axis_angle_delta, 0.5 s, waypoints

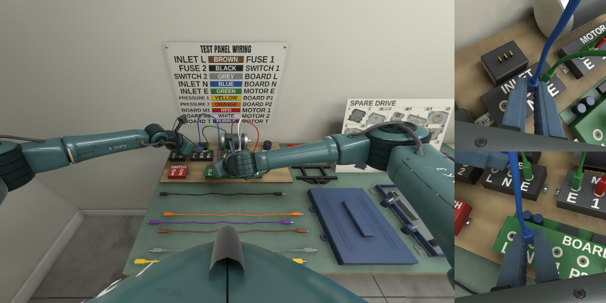R 507 32 76, 60 38 -70, 52 -85 -1, 10. L 605 124 76, 50 -50 -71, -70 -71 0, 10. Base. Head 0 43. Camera 112 0 517, 73 0 -68, 0 -100 0

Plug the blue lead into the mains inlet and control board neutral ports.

right position: 0.0 0.1 -1.4; rotation: -0.05 -1.00 0.01 0.2; gripper: 0.0
left position: 0.1 0.0 -1.5; gripper: 0.0
base: 0.0 0.0 0.0
head: -0.1 0.0
